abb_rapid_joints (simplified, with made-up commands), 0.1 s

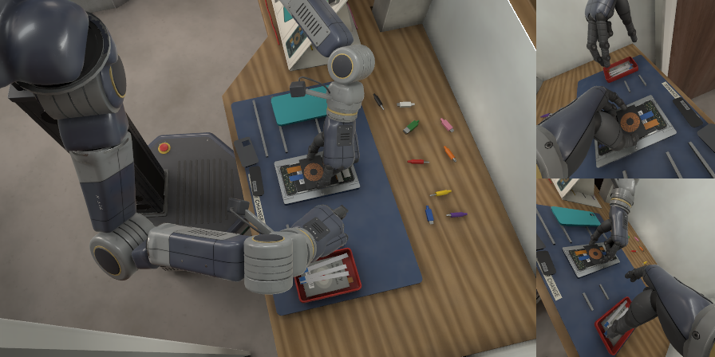R joints 86 38 -56 99 66 -95 -50, 403 -375 118, 0 0 -100, 77 64 0, 96, tips 15 -12 123, 24 105 124, 6 106 125, -10 41 65, -21 39 60. L joints -11 65 -81 46 102 -54 -31, 428 -214 49, -34 -6 -94, -17 99 0, 34, tips 16 -14 124, 16 -80 125, 6 -45 62, -10 -43 56, -22 -42 51. Torso joints 647. Base. Camera 342 -577 920, -2 37 -93, 100 -5 -4
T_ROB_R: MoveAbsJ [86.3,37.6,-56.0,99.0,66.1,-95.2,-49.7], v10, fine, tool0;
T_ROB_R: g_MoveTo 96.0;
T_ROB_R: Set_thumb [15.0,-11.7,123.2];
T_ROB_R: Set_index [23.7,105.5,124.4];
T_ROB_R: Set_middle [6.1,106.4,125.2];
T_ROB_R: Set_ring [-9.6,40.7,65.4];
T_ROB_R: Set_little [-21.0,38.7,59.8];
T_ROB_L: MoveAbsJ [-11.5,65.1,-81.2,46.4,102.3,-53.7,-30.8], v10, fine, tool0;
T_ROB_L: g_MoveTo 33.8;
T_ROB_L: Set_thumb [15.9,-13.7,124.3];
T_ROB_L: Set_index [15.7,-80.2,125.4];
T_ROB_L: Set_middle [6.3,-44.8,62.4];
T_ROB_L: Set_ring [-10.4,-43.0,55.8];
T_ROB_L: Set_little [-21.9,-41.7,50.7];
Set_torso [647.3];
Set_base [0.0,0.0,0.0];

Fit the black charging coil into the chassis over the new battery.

T_ROB_R: Set_thumb [15.0,-11.3,123.3];
T_ROB_R: Set_index [23.9,104.9,124.6];
T_ROB_R: Set_middle [6.2,106.6,125.2];
T_ROB_R: Set_ring [-9.6,40.7,65.5];
T_ROB_R: Set_little [-20.7,38.6,59.7];
T_ROB_L: MoveAbsJ [-11.9,64.5,-81.0,45.3,102.2,-53.5,-31.3], v50, fine, tool0;
T_ROB_L: g_MoveTo 18.3;
T_ROB_L: Set_thumb [16.5,-30.9,121.5];
T_ROB_L: Set_index [17.0,-61.8,122.4];
T_ROB_L: Set_middle [6.3,-44.9,62.3];
T_ROB_L: Set_ring [-10.1,-42.5,56.1];
T_ROB_L: Set_little [-21.5,-41.6,50.7];
Set_base [0.1,0.0,0.0];
